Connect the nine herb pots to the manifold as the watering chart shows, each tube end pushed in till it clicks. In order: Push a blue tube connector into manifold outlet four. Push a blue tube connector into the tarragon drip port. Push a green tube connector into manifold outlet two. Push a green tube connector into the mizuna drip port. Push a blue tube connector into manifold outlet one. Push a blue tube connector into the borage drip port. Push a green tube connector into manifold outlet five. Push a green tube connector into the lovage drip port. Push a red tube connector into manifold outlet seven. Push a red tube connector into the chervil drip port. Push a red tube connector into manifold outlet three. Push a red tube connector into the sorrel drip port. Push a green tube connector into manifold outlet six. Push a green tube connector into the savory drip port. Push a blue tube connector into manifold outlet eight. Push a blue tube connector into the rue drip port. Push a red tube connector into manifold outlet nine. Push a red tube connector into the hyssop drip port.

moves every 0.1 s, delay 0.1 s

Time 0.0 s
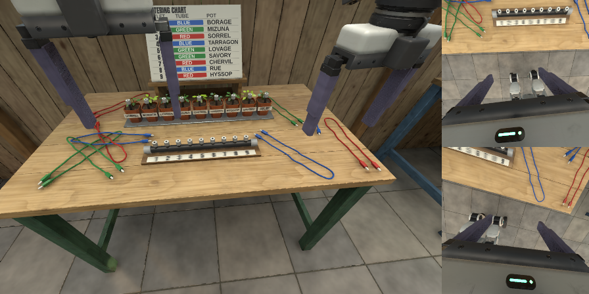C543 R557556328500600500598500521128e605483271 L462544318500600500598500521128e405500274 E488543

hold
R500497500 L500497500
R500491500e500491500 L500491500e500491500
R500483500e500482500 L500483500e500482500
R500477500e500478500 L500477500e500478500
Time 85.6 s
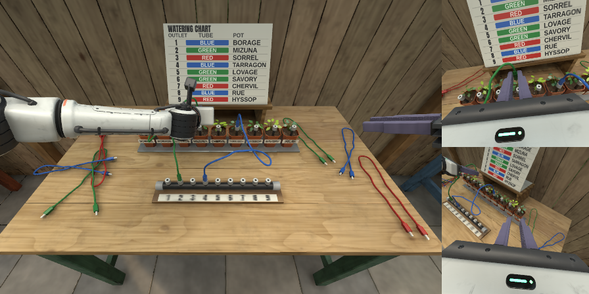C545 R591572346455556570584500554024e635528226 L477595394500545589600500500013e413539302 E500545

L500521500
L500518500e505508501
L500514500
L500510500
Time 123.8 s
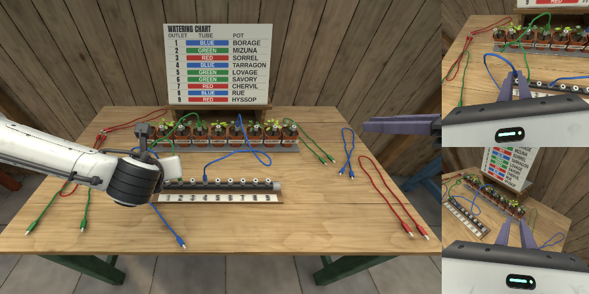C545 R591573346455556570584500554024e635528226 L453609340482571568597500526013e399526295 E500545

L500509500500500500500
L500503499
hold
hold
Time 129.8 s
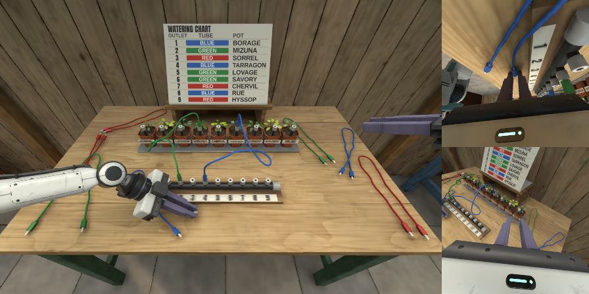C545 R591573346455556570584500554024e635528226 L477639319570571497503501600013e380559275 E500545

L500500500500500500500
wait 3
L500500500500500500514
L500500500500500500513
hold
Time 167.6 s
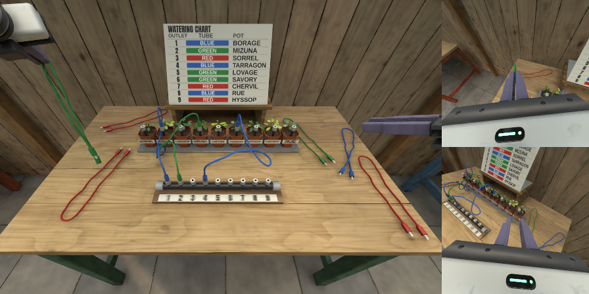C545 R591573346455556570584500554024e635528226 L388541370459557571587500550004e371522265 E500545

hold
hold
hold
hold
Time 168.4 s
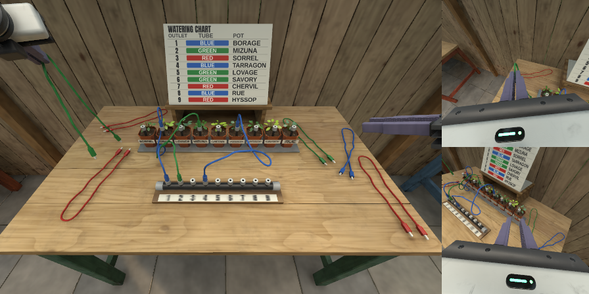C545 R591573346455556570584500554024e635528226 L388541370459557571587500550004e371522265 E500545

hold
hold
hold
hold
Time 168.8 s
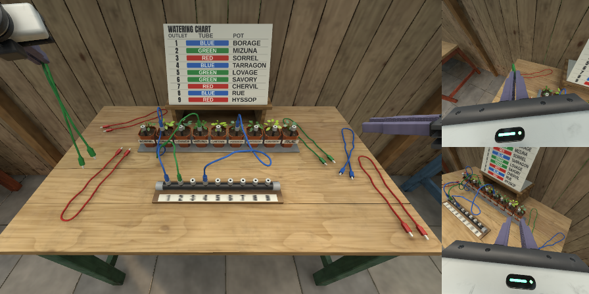C545 R591573346455556570584500554024e635528226 L388541370459557571587500550004e371522265 E500545

hold
hold
hold
hold
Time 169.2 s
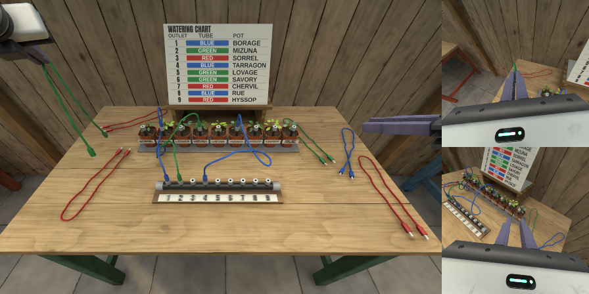C545 R591573346455556570584500554024e635528226 L388541370459557571587500550004e371522265 E500545

hold
hold
hold
hold
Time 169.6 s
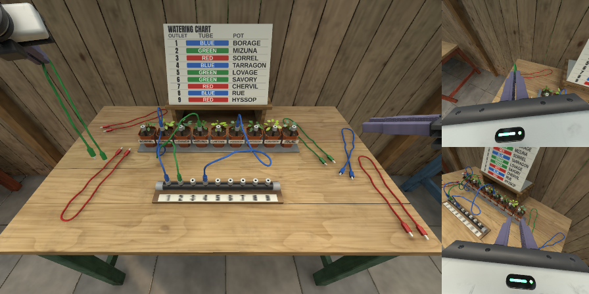C545 R591573346455556570584500554024e635528226 L388541370459557571587500550004e371522265 E500545

hold
hold
hold
hold
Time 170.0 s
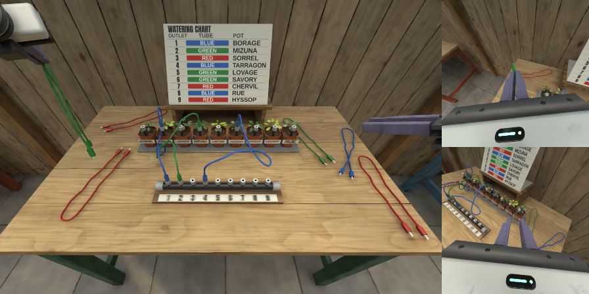C545 R591573346455556570584500554024e635528226 L388541370459557571587500550004e371522265 E500545

hold
hold
hold
hold
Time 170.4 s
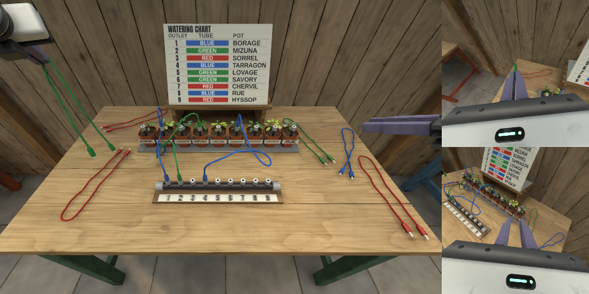C545 R591573346455556570584500554024e635528226 L388541370459557571587500550004e371522265 E500545

hold
hold
hold
hold
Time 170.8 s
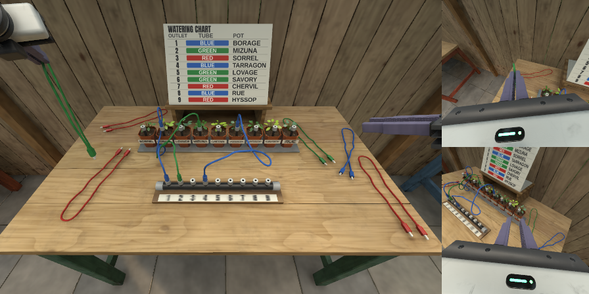C545 R591573346455556570584500554024e635528226 L388541370459557571587500550004e371522265 E500545

hold
hold
hold
hold
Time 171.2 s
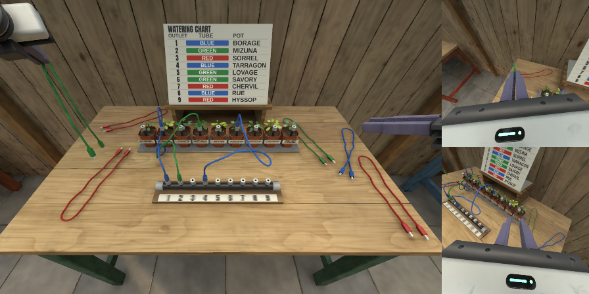C545 R591573346455556570584500554024e635528226 L388541370459557571587500550004e371522265 E500545

hold
hold
hold
hold
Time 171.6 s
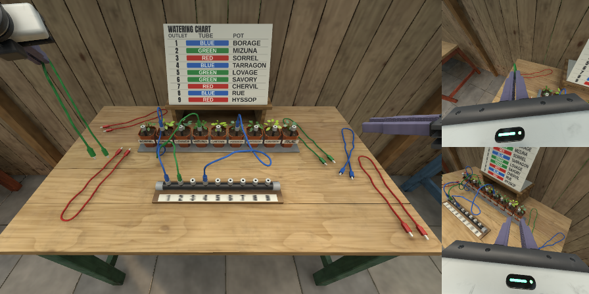C545 R591573346455556570584500554024e635528226 L388541370459557571587500550004e371522265 E500545

hold
hold
hold
hold
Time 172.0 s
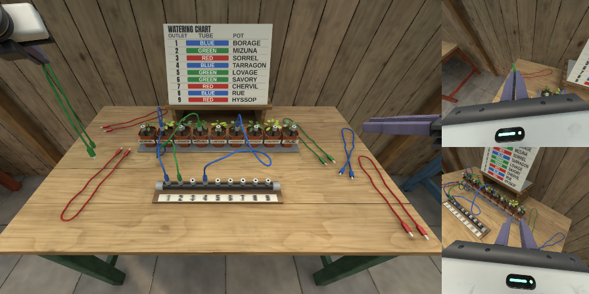C545 R591573346455556570584500554024e635528226 L388541370459557571587500550004e371522265 E500545

hold
hold
hold
hold
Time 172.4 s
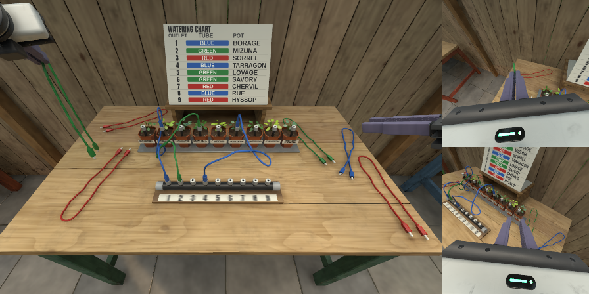C545 R591573346455556570584500554024e635528226 L388541370459557571587500550004e371522265 E500545

hold
hold
hold
hold
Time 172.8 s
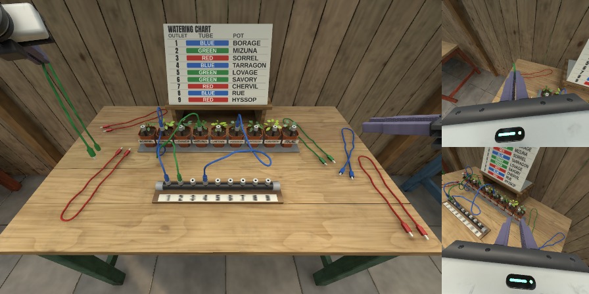C545 R591573346455556570584500554024e635528226 L388541370459557571587500550004e371522265 E500545

hold
hold
hold
hold
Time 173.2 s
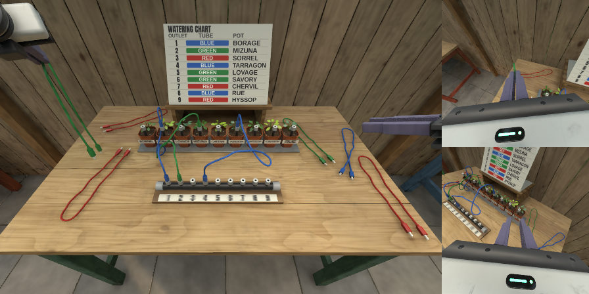C545 R591573346455556570584500554024e635528226 L388541370459557571587500550004e371522265 E500545

hold
hold
hold
hold
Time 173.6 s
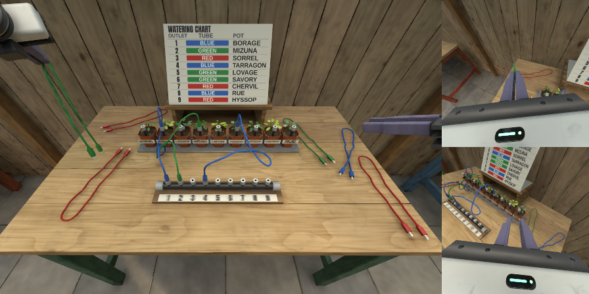C545 R591573346455556570584500554024e635528226 L388541370459557571587500550004e371522265 E500545

hold
hold
L501500499
L503500496499499500500
L506499490497498499500
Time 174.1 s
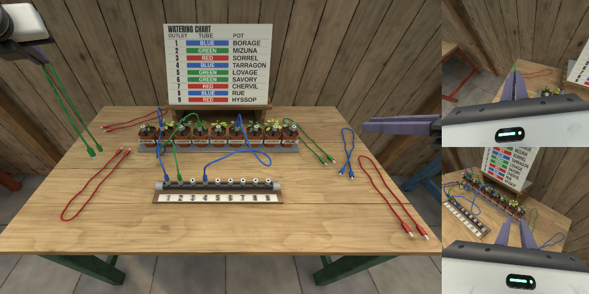C545 R591573346455556570584500554024e635528226 L389541370459558571587500550004e371522266 E500545

L513498482495496497500
L519497473493494496500
L525497464491493495500
L530497459490492493500e510484509
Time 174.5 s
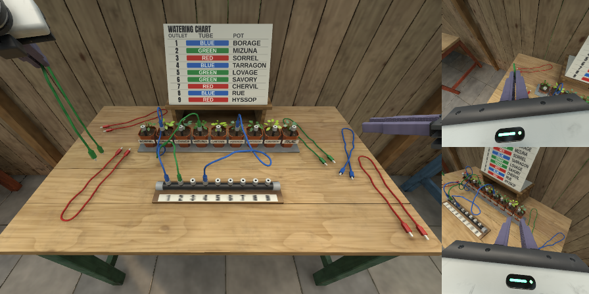C545 R591573346455556570584500554024e635528226 L395540360458565563583500555004e373519268 E500545

L534497459490491492500e513481511
L538498461490491493500e517475511
L541499464490491493500e520468509
L543499467491491492500e523463506
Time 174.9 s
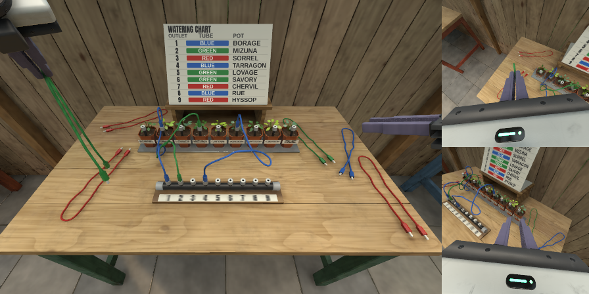C545 R591573346455556570584500554024e635528226 L411539343458577548576500565004e380508272 E500545

L546500470492491492500e526462504
L547501473492492492500e530463503
L549502477493492492500e531468505
L550502479493492492500e532478511
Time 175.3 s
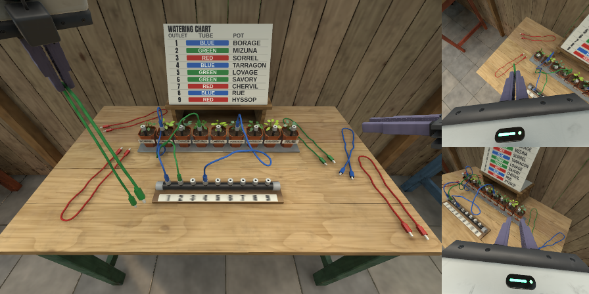C545 R591573346455556570584500554024e635528226 L431539330462586534566500575004e392492274 E500545

L551503482494493493500e532487515
L551504484495493493500e533491516
L552506487495492493500e534492515
L552506489496492493500
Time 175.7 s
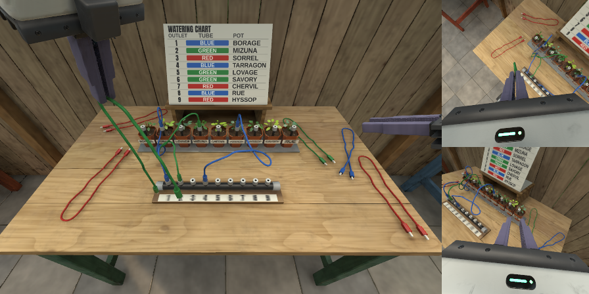C545 R591573346455556570584500554024e635528226 L456541322469593520556501583004e408487281 E500545

L552507493497493494500
L552509495497493494500
L552513497497492494500
L550516498498492495500e538504510
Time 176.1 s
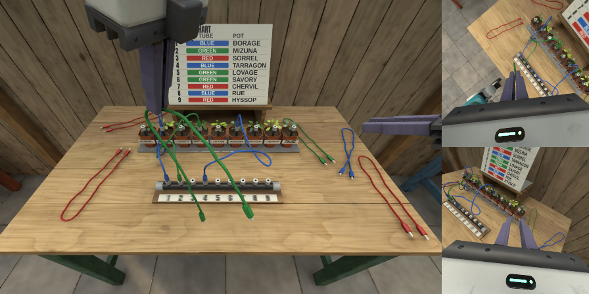C545 R591573346455556570584500554024e635528226 L476544319474596513547501588004e425487288 E500545

L546522499499493495500e536506509
L542529500499493495500e531511510
L531539501499492496500
L518546501500493498500
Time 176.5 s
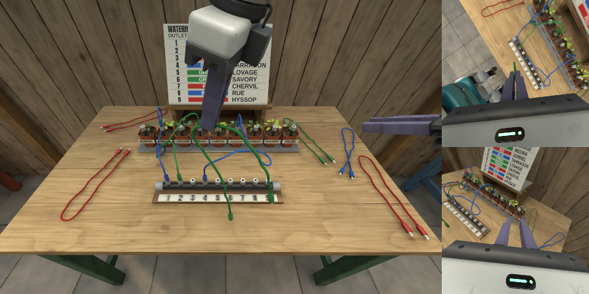C545 R591573346455556570584500554024e635528226 L497558319479597507534501594004e440492292 E500545

L503549500501495499500
L492550499501496500500
L483549498500496501500e488515509
L478547498500497501500e486513507
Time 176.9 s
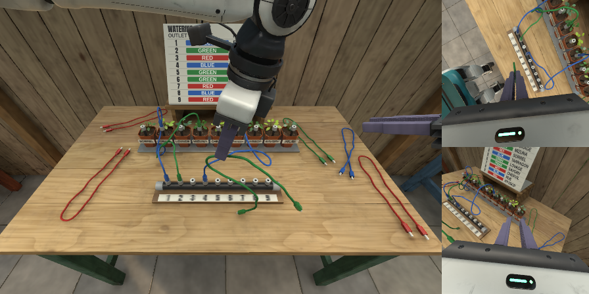C545 R591573346455556570584500554024e635528226 L496577319478597506528500596004e439500297 E500545

L474545499500498501500
L472543499500499501500
L470542499501499501500
L468541498501499501500
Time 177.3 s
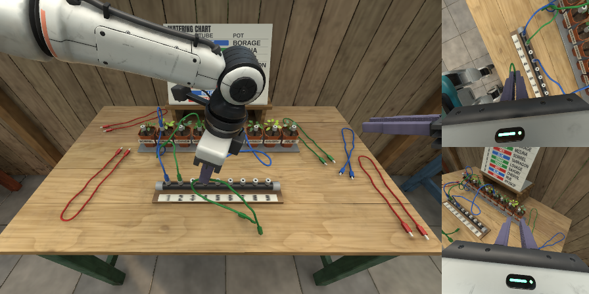C545 R591573346455556570584500554024e635528226 L485597318476597506525500597004e431507300 E500545

L467539498500500501500e481514503
L466539499500500501500e482513502
L465538499500500502500
L464537499
